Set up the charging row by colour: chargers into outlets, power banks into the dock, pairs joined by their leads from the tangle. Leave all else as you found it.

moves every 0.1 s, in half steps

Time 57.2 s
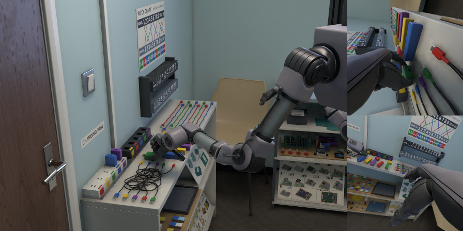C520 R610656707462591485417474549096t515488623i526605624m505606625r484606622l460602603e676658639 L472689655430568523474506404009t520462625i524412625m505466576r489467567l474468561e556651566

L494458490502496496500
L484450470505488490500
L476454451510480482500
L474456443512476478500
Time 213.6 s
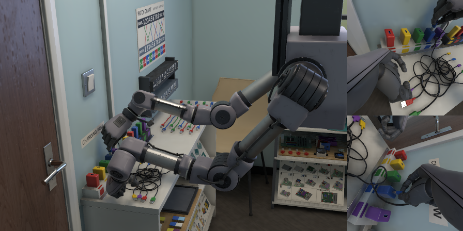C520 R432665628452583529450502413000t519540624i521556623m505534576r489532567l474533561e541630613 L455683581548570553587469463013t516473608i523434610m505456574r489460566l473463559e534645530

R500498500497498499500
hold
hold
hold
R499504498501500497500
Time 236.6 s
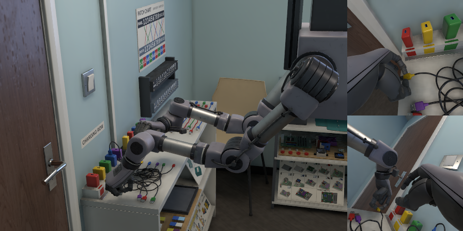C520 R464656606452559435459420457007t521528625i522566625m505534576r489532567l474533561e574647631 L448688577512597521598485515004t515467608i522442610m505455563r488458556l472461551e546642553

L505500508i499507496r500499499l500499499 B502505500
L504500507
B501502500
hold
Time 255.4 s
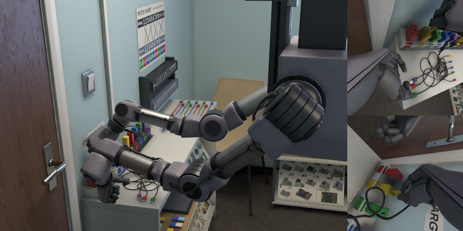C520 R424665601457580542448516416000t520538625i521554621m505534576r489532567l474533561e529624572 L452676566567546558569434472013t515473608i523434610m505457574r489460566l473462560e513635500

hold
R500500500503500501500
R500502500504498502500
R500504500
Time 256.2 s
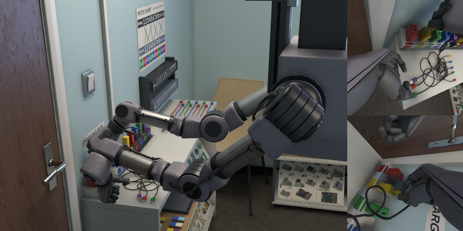C520 R424666601455578543449517416000t520538625i521553621m505534576r489532567l474533561e530624572 L452676566567546558569434472013t515473608i523434610m505457574r489460566l473462560e513635500

R503508501
R503508501
hold
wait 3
R503510501497500502500
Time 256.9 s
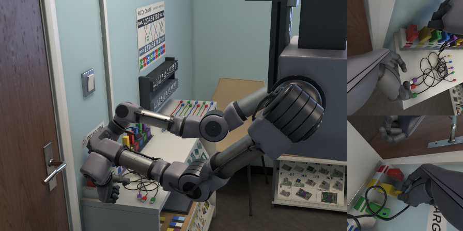C520 R424666601455579542449516416000t520538625i521553621m505534576r489532567l474533561e530624572 L452676566567546558569434472013t515473608i523434610m505457574r489460566l473462560e513635500

R503516501494500501500
R504518500496500500500
R504518500
R506522499497500499500
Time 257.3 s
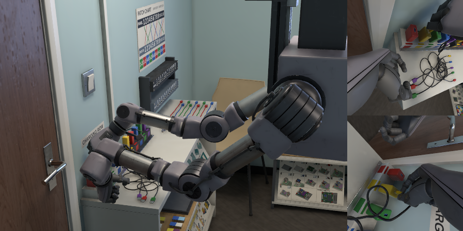C520 R424667601454579540449513415000t519538625i521553620m505534576r489532567l474533561e530625573 L452676567567546558569434472013t515473608i523434610m505457574r489460566l473462560e513635500

R506526499
R506530499
R508532497
hold
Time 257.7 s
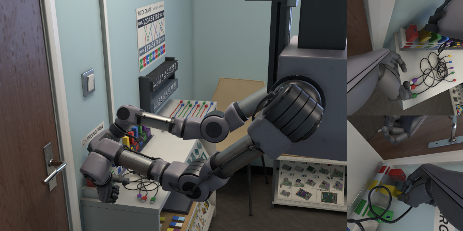C520 R424669600454579539449512415000t519537625i521552619m505534576r489532567l474533561e531625573 L451676566567546558569434472013t515473608i523434610m505457574r489460566l473462560e513635500

hold
hold
R506516501
R503510501500500500500
R500502500
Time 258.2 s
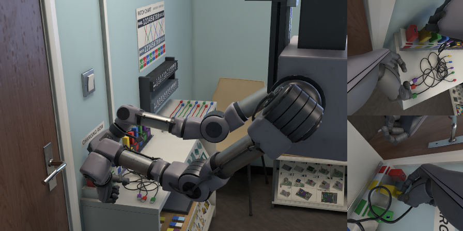C520 R424669600454579539449512415000t519537625i521552619m505534576r489532567l474533561e531625573 L452676566567546558569434472013t515473608i523434610m505457574r489460566l473462560e513635500

R500496500
R498494501
R498492501
hold
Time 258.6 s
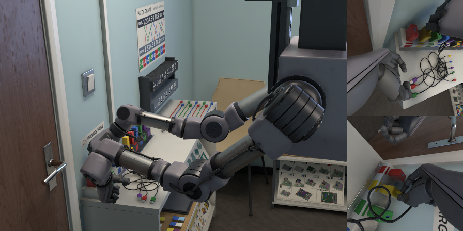C520 R424669600454580539449512415000t520537625i521552620m505534576r489532567l474533561e530625573 L452676566567546558569434472013t515473608i523434610m505457574r489460566l473462560e513635500

hold
Rt502492500i500495498
Rt503483499i501514501
Rt503479497i501512500
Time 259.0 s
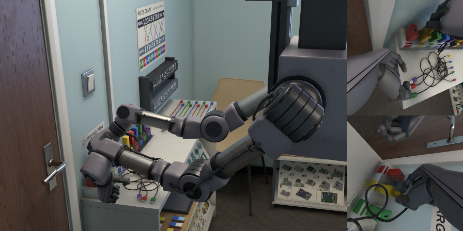C520 R424667600453579539448512415004t522526624i522558620m505534576r489532567l474533561e530625573 L452676566567546558569434472013t515473608i523434610m505457574r489460566l473462560e513635500

Rt501483498i501513501
Rt499500501i501509504
Rt498509502i500502504
Rt498511501i500499503
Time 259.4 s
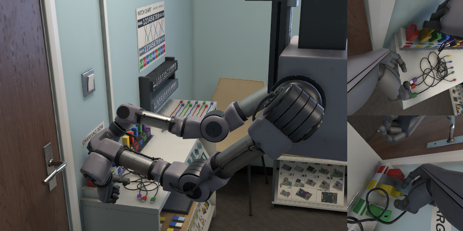C520 R424668600454579539448512415013t522523625i522568624m505534576r489532567l474533561e530625573 L452676566568546558569434472013t515473608i523434610m505457574r489460566l473462560e513635500

Rt499507500i500498502
hold
hold
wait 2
R504490495
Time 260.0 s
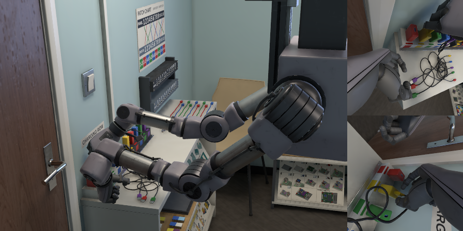C520 R424668600454579539449512415008t521527625i522567625m505534576r489532567l474533561e530625573 L452676566567546558569434472013t515473608i523434610m505457574r489460566l473462560e513635500

R511480491
R516472485
R520468483
R518468484
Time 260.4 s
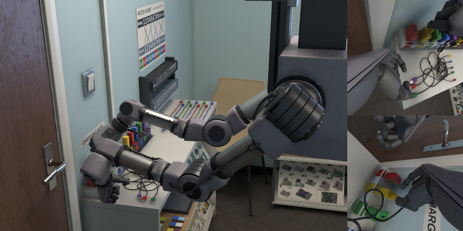C520 R427662598453579539449512415008t521528625i522567625m505534576r489532567l474533561e532628570 L452676566568546558569434472013t515473608i523434610m505457574r489460566l473462560e513635500

R514474489
R508486495
hold
hold
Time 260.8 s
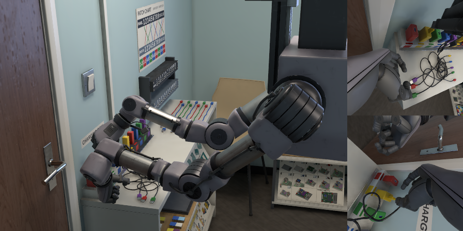C520 R429659596454579539449512415008t521528625i522567625m505534576r489532567l474533561e533630568 L452676566567546558569434472013t515473608i523434610m505457574r489460566l473462560e513635500

hold
R502486485494500501500 L500492500t500502500i500499500
R505472466485500502500 L500484500t500505500i500495500
R502466454476498503500 L500480500t500509501i501492499
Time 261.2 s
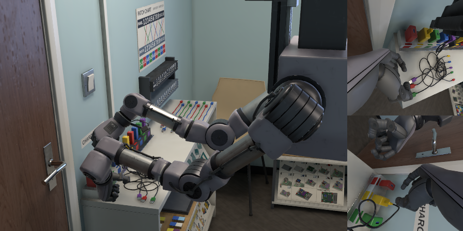C520 R430655591453581534448505414008t521528625i522567625m505534576r489532567l474533561e534630566 L452674566567546558569434472017t515476608i523431610m505457574r489460566l473462560e513635501

R500468451471494502500 L500478500t500510500i501490500
R497470457472494501500 L500480500t500511505i501489505
R498476466478496502500 L500482500t500511509i501490510
R499486479487498501500 L500490500t500511513i501489513
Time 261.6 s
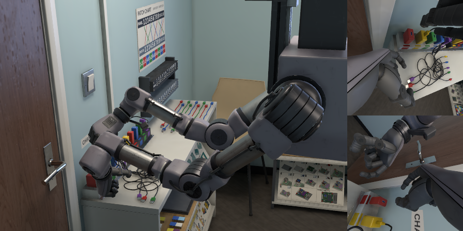C520 R429650582450585517451489413008t521528625i522567625m505534576r489532567l474533561e533630566 L452670566567546558569434472039t515490616i524417618m505457574r489460566l473462560e513635501

Lt500507509
hold
hold
hold
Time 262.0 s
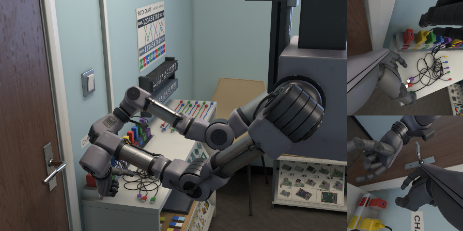C520 R429649582451585516452489413008t521528625i522567625m505534576r489532567l474533561e533630566 L452670566567546558569434472046t515495623i524411624m505457574r489460566l473462560e513635501

Lt500501500 B500496501
B499489504
B499480507
B499471510
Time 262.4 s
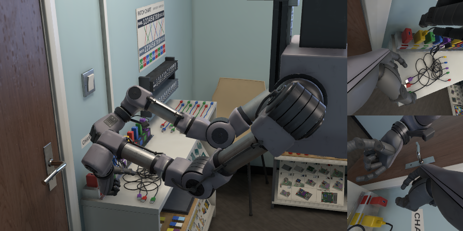C520 R431650585450585516453489413008t521528625i522567625m505534576r489532567l474533561e534629570 L453670569567546559570434473047t515496623i524411624m505457574r489460566l473462560e515635504

B499463512
B498455515
B498449517
L502500503 B498444519
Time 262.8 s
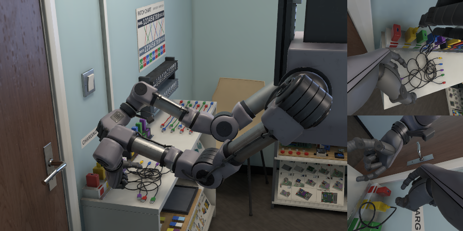C520 R435650595450585513457489411008t521528625i522567625m505534576r489532567l474533561e539629584 L458670581564546562571434476047t515496623i524411624m505457574r489460566l473462560e522635517

B498439521
B497434522
B497432523
B498430524
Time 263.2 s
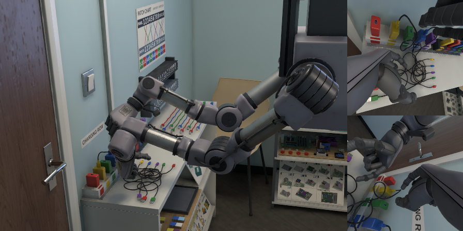C520 R440650611449585510463489408008t521528625i522567625m505534576r489532567l474533561e545629605 L465670598560546566572434481047t515496623i524411624m505457574r489460566l473462560e532635538

B498427525
B498426525
B498428524
B498429524
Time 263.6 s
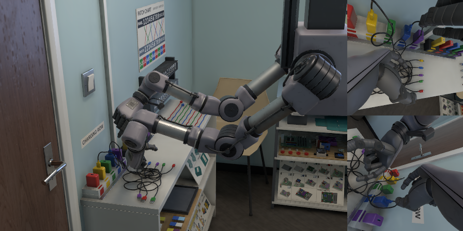C520 R445650628448585506469489405008t521528625i522567625m505534576r489532567l474533561e549629630 L470670617555546570573434486047t515496623i524411624m505457574r489460566l473462560e542635562

B497432523
B497435522
B498441520
B498445519
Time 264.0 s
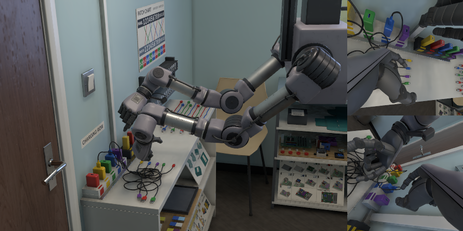C520 R448650644448585503475489404008t521528625i522567625m505534576r489532567l474533561e552629653 L474670634550546573574434490047t515496623i524411624m505457574r489460566l473462560e549635585

B498451517
B499458514
B499466511
B499474509
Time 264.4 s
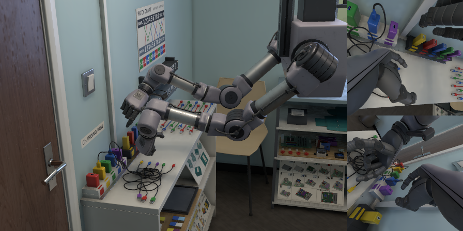C520 R449649654448585501479489403008t521528625i522567625m505534576r489532567l474533561e553630668 L475669646547546575575434493047t515496623i524411624m505457574r489460566l473462560e553635600

B499482507
B499490503
hold
hold
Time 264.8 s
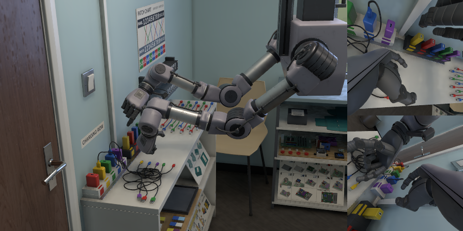C520 R450649656448585501480489403008t521528625i522567625m505534576r489532567l474533561e553630672 L476670648547546576575434494047t515496623i524411624m505457574r489460566l473462560e554635604

hold
hold
hold
hold
hold
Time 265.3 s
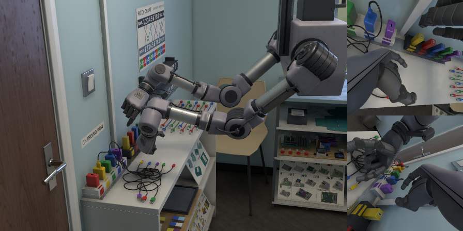C520 R449649656448585501480489403008t521528625i522567625m505534576r489532567l474533561e553630672 L476670647547546576575434494047t515496623i524411624m505457574r489460566l473462560e554635604

R504506491492500498500 L499496479492502505500
R506510480483498496500 L497492457482504513500
R510516470477498493500 L497486436474506519500
R514516465472498494500 L498484426470506519500
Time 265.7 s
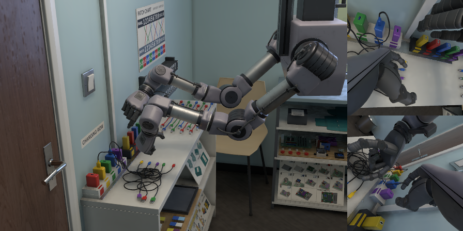C520 R451651652450586491480479404008t521528625i522567625m505534576r489532567l474533561e554631673 L475668639544558569580440499047t515496623i524411624m505457574r489460566l473462560e555636603

R515516464470498493500 L499484420467504519500
R515514464469496491500 L502486416467504519500
R515516464469496491500 L504492412465502520500
R516514462469496491500 L505500410465502520500
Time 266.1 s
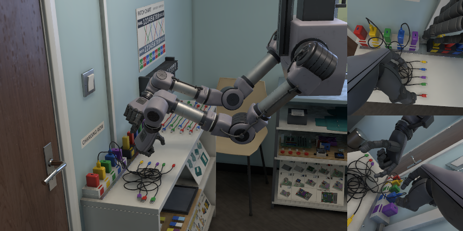C520 R454654643456585471481460411008t521528625i522567625m505534576r489532567l474533561e556634675 L475666621536578551588453511047t515496623i524411624m505457574r489460566l473462560e558639601

R517514463469496491500 L507508413466502517500
R517514463469496491500 L506516411464502518500
R515514464469498491500 L505524414465502520500
R515514464470498490500 L506530416465504520500
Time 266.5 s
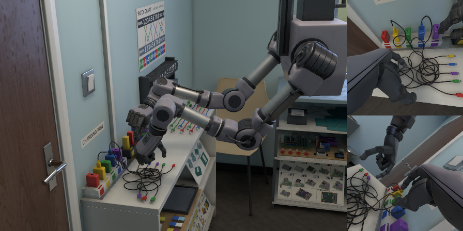C520 R458657635462579452479442421008t521528625i522567625m505534576r489532567l474533561e559636676 L476670602525592529593469520047t515496623i524411624m505457574r489460566l473462560e563644598

R515514467470498490500 L508534419466506517500
R513512473471498492500 L507538425466506514500
R512510478475500494500 L506548446475504509500
R508506483482500495500 L505550471484502505500
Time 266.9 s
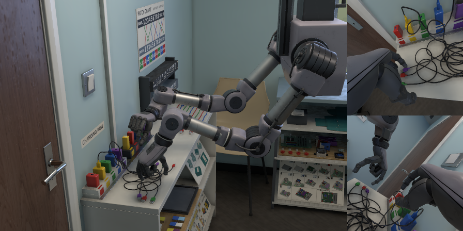C520 R461659628467570437476429434008t521528625i522567625m505534576r489532567l474533561e560638677 L477678586516598507596483521047t515496623i524411624m505457574r489460566l473462560e570649594

R504502491488500496500 L501534487
R501500497 L500514496
R500500500500500500500
hold
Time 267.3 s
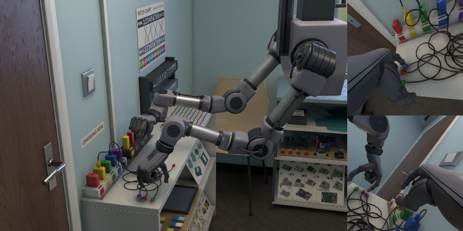C520 R462660627468567433475426438008t521528625i522567625m505534576r489532567l474533561e560638677 L477683584515599504596485521047t515496623i524411624m505457574r489460566l473462560e571650593

hold
L499510506500498500500
L499522510499496503500
L501528509
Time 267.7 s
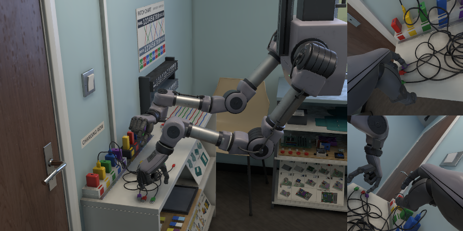C520 R462659626468568433475426437008t521528625i522567625m505534576r489532567l474533561e560638677 L477684585515599504596485523047t515496623i524411624m505457574r489460566l473462560e572651594

L502524503500498500500
L500518500
L497510499
L493504500
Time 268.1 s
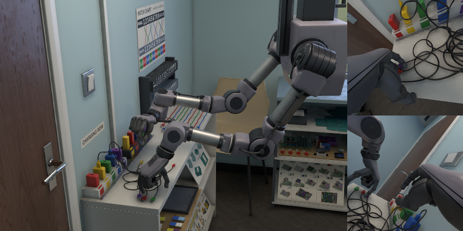C520 R462659626468568433475426437008t521528625i522567625m505534576r489532567l474533561e560638677 L477688585514599504596485524047t515496623i524411624m505457574r489460566l473462560e573651594

L488500500
L485500498
L483500499
L486500500
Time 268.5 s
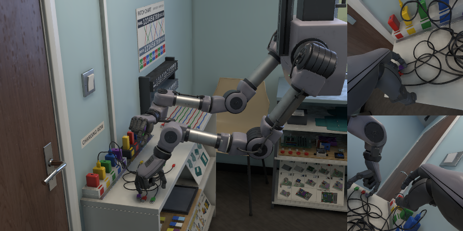C520 R462659626468568433475426437008t521528625i522567625m505534576r489532567l474533561e560638677 L474689585514599504596485524047t515496623i524412624m505457574r489460566l473462560e570650593

L487498501
L487500501
L484500501
L484500501
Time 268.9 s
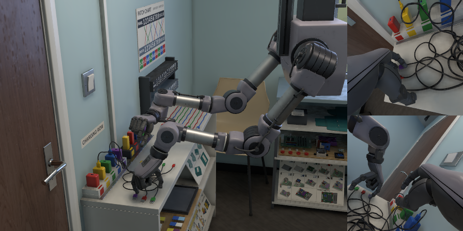C520 R462660626468568433475426437008t521528625i522567625m505534576r489532567l474533561e560638677 L472689585514599504596485524047t515496623i524412624m505457574r489460566l473462560e568648593

L485500502
L486500504
L486500504
L487500506
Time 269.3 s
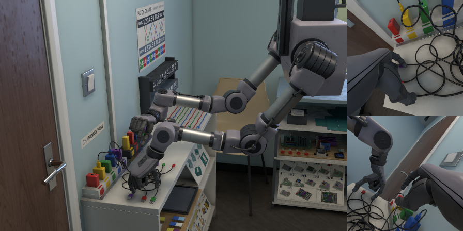C520 R462659627468568433475426437008t521528625i522567625m505534576r489532567l474533561e560638677 L468689586514599504596485524047t515496623i524412624m505457574r489460566l473462560e565647593

L489498505
L495492503
L500486500
hold
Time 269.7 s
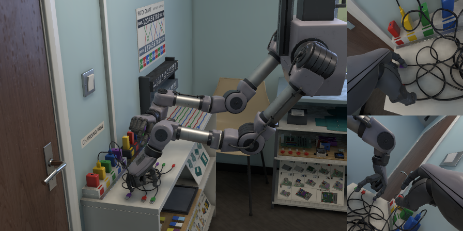C520 R462659626468568433475426437008t521528625i522567625m505534576r489532567l474533561e560638677 L467687587514599504596485524047t515496623i524412624m505457574r489460566l473462560e564646594

hold
hold
L494500499499506503500t500496495i500504495
L488500496500512504500t500493491i499507491
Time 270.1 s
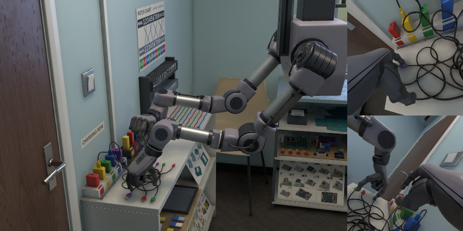C520 R462659627468568433475426437008t521528625i522567625m505534576r489532567l474533561e560638677 L467687587514599504596485523046t515495623i524412624m505457574r489460566l473462560e563646593

L484502493500514504500t500491487i499509487
L484502493500514504500t500490490i499509490
L485502495500514504500t500490495i499509495
L485502495500514507500t500489498i499509498
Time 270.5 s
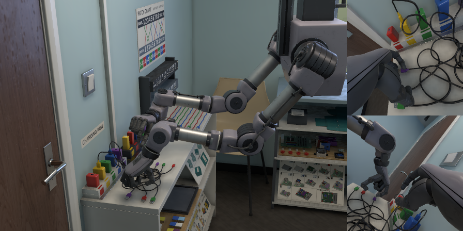C520 R462659627468568433475426437008t521528625i522567625m505534576r489532567l474533561e560638677 L463687585511599503599489512026t515482609i523426610m505457574r489460566l473462560e562645591

L484502493500514507500t500493499i499505499
L485502495501516506500i499505500
L485500495500514504500
L484502493499514506500i500503500
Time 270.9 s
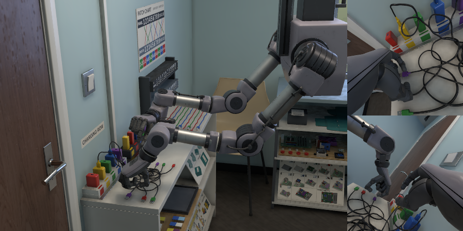C520 R462659626468568433475426437008t521528625i522567625m505534576r489532567l474533561e560638677 L460688584507600502600493502016t515475608i523432610m505457574r489460566l473462560e561645588

L484504493499514506500t500499500
L485502495501514506500t500498500
L485502495501514506500t500499500i500503499
L484502493501514506500t501492497i499509496m500500498r500499498l500500498
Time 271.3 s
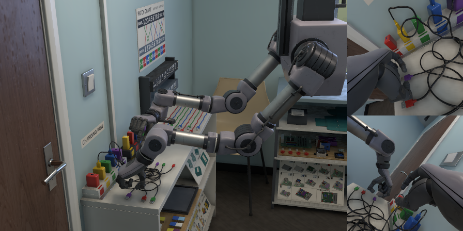C520 R462659626468568433475426437008t521528625i522567625m505534576r489532567l474533561e560638677 L456688583503600501600497491013t515473608i523435609m505457574r489460566l473462560e559644585

L484502493500514504500t500499500i500501500m500500501r500500501l500501500
L485502495499514506500t500501501i500496502m500500501r500500501
L485502495499514506500l500500501
L485502495500514504500
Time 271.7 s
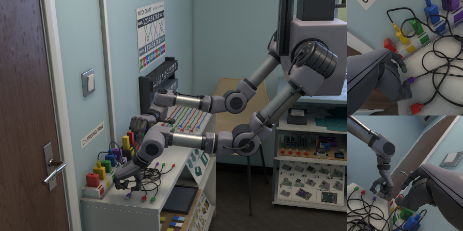C520 R462659626468568433475426437008t521528625i522567625m505534576r489532567l474533561e560638677 L453689582500600501598501482011t516472608i522436609m505457574r489460566l473463559e557642583

hold
L497500499501504502500
hold
hold
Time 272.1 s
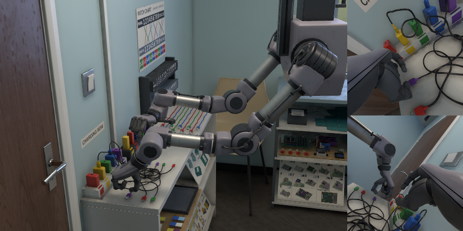C520 R462659626468568433475426437008t521528625i522567625m505534576r489532567l474533561e560638677 L451689581498600501597502476013t516473609i523434610m505456574r489460566l473462560e556641582

L502506496500490500500
L504514495500482500500
L508520497500478500500
L508520497500480500500
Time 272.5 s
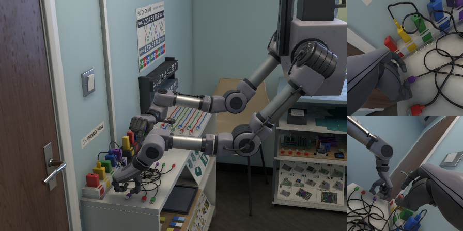C520 R462659626468568433475426437008t521528625i522567625m505534576r489532567l474533561e560638677 L452691581498600501599502486013t516473609i523434610m505456574r489460566l473462560e557643583

L505518497498488501500
L501518497
L500514500
L500508500
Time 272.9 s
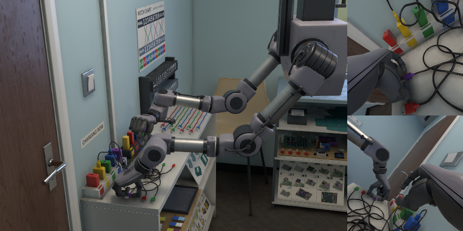C520 R462659626468568433475426437008t521528625i522567625m505534576r489532567l474533561e560638677 L453695580497600500600503492013t516473609i523434610m505456574r489460566l473462560e558643584

L500506500
hold
hold
Lt500497501i500502500
Lt500494501i500505500
